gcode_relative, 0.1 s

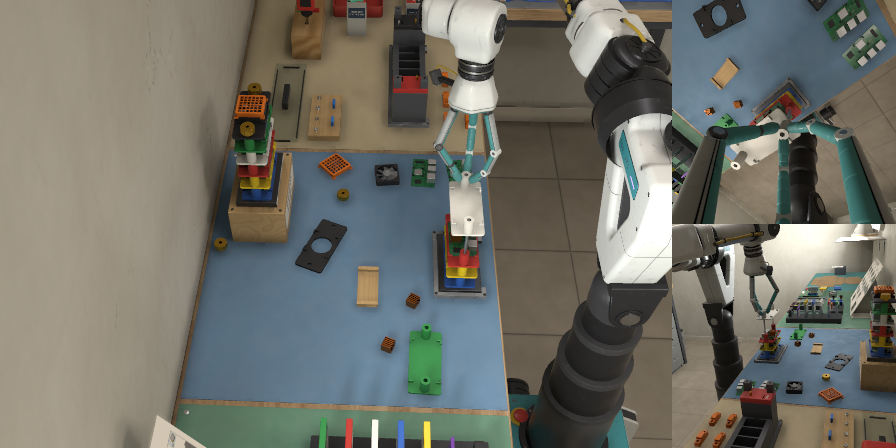R 268 -190 198, -1 21 -98, -95 -31 -6, 12, tips 0 -13 199, 10 5 199, -11 6 199. Base. Camera 435 868 1283, 5 -65 -76, -100 -4 -2

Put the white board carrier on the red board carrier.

G91 G1 X-0.3 Y0.0 Z-3.2 A0.0 B0.0 C0.0 S0.0
